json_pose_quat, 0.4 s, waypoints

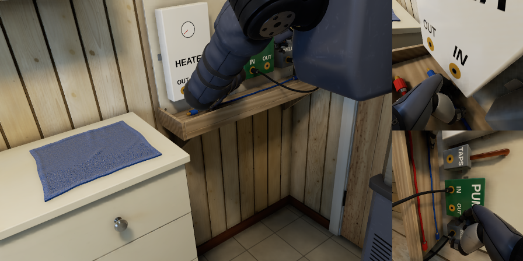R 623 -263 182, 32 -59 -74, 83 56 -9, 17, tips 15 24 124, 15 69 125, 6 43 74, -10 40 66, -21 39 59. L 690 56 18, 63 -39 -67, -30 -92 25, 17, tips 15 -24 124, 16 -69 125, 6 -43 74, -10 -40 66, -22 -40 59. Base. Camera -405 546 482, 84 -31 -44, -39 -92 -10
{"right": {"position": [0.623, -0.263, 0.182], "rotation": [0.299, 0.424, 0.830, -0.205], "gripper": 0.017, "thumb": [0.015, 0.024, 0.124], "index": [0.015, 0.069, 0.125], "middle": [0.006, 0.043, 0.074], "ring": [-0.010, 0.040, 0.066], "little": [-0.021, 0.039, 0.059]}, "left": {"position": [0.690, 0.056, 0.018], "rotation": [0.176, 0.910, -0.095, 0.364], "gripper": 0.017, "thumb": [0.015, -0.024, 0.124], "index": [0.016, -0.069, 0.125], "middle": [0.006, -0.043, 0.074], "ring": [-0.010, -0.040, 0.066], "little": [-0.022, -0.040, 0.059]}, "base": [0.000, 0.000, 0.000]}

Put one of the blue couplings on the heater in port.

{"right": {"position": [0.623, -0.264, 0.182], "index": [0.016, 0.069, 0.125], "middle": [0.006, 0.043, 0.073], "ring": [-0.010, 0.041, 0.066], "little": [-0.021, 0.040, 0.059]}, "left": {"position": [0.648, 0.050, 0.017], "rotation": [0.152, 0.951, -0.174, 0.206], "thumb": [0.015, -0.024, 0.125], "index": [0.015, -0.069, 0.125], "little": [-0.021, -0.040, 0.059]}}
